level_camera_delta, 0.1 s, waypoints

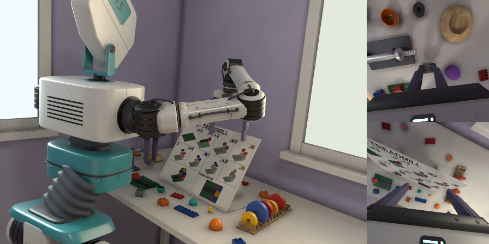R 193 320 1449, 0 100 0, 82 0 -57, 128. L -116 539 1748, 1 100 0, 75 -1 66, 31. Base. Camera 584, 1 19 98, 100 -7 0

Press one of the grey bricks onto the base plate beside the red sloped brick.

R500500500 L497473488500530501470 B500500500
